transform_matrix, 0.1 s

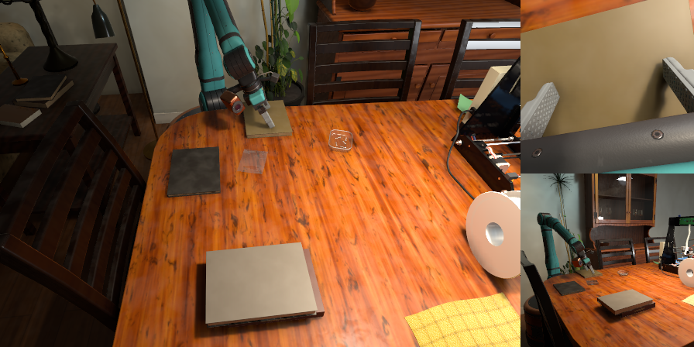R 413 199 31, 0 44 -90, 100 0 0, 110. Camera 1381 57 680, -71 8 -69, 11 99 0
matrix: 0.004 1.000 0.001 0.413 0.899 -0.004 0.438 0.199 0.438 -0.001 -0.899 0.031; gripper: 0.110

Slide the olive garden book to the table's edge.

matrix: 0.053 0.998 0.020 0.406 0.906 -0.057 0.420 0.133 0.421 -0.005 -0.907 0.024
